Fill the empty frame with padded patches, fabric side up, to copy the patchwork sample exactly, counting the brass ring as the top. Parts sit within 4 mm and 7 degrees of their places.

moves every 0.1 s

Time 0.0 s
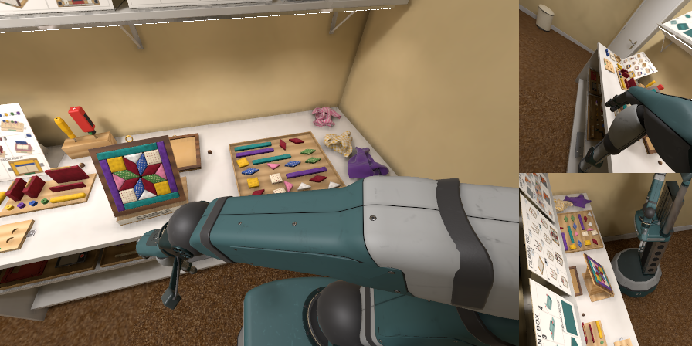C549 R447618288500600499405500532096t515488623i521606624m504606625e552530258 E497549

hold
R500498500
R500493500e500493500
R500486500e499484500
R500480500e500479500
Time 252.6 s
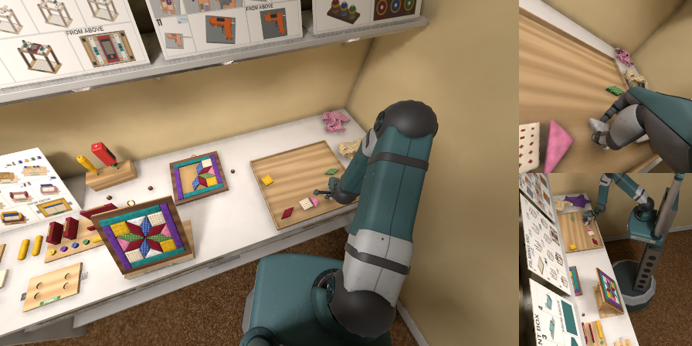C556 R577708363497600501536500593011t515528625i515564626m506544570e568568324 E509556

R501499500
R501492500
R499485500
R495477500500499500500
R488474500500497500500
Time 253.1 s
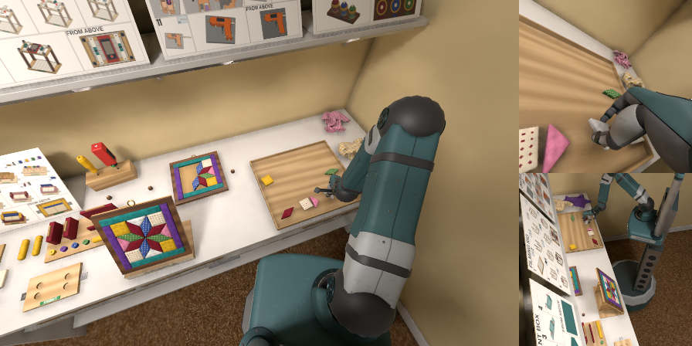C556 R577704363497600501536500593011t515528625i515564626m506543569e567563321 E509556

R474477501500493500500
R461483503500490500500
R451490504500488500500
R446496503500486500500
R445499503500486500500
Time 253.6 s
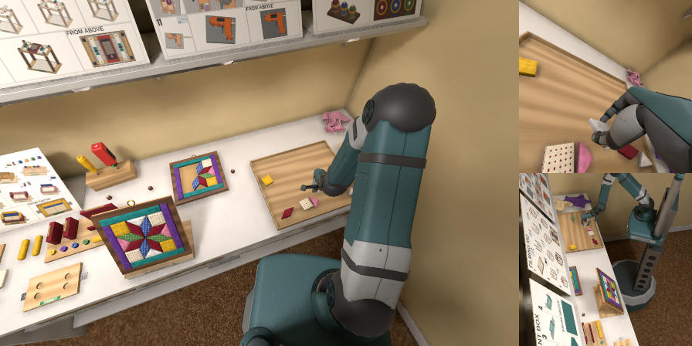C556 R556694364497600501517500599011t515528625i515564626m506543569e554555318 E509556

R444500504500486500500
R443500504500486501500
R443500503500486501500
R443500502500486500500
R443500502500486500500
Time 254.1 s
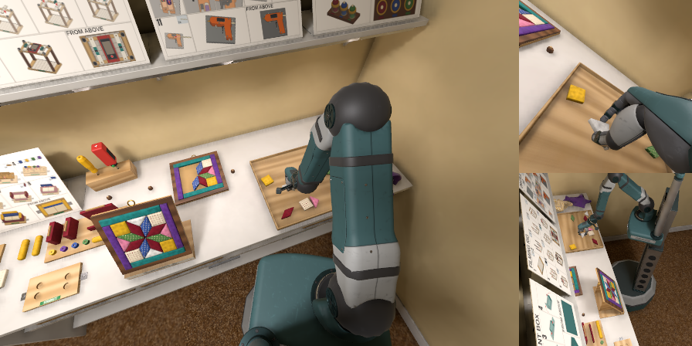C556 R527694366498600500491500600011t515528625i515564626m506543569e537556319 E509556

R442500503500487500500t501505499m500500499
R443500503500487501500
R443500503500488501500
R443500502500488500500
R443500502500488500500
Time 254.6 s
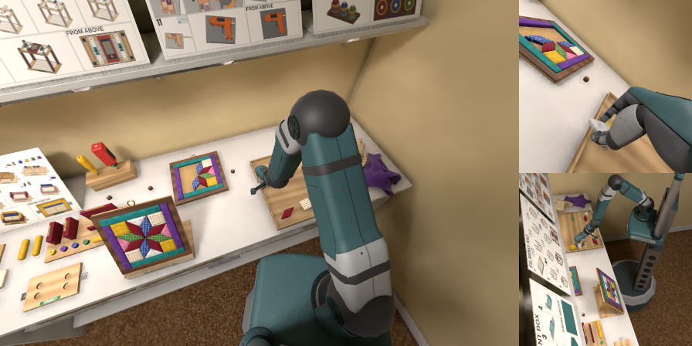C556 R497694368498600499467500594011t515528625i515564626m506544568e521558317 E509556

R443500502500489500500
R444500502500490501500
R445500501500490501500
R444499502501490501500
R445499502501491500500
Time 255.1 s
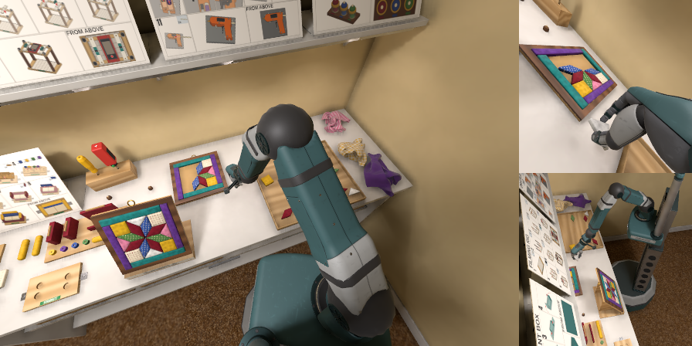C556 R468694370498600499449500586011t515528625i515564626m506544568e508563314 E509556

R445500502500491500500
R446500501500492500500
R448501501500493501500
R452502501500494501500
R459506501501495501500
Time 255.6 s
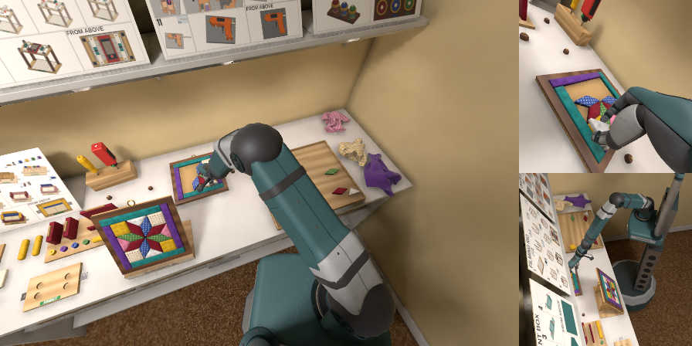C556 R440695372499600498437501578011t515528625i515564626m506544568e496572312 E509556

R466509501501495501500
R475513500
R483515500500498500500
R491514500
R497511500
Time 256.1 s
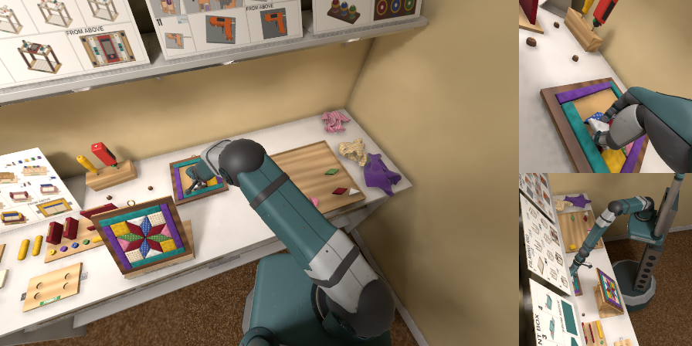C556 R427702373499600498433501574011t515528625i515564626m506544568e490582313 E509556

R499506500
hold
hold
R501500499
hold
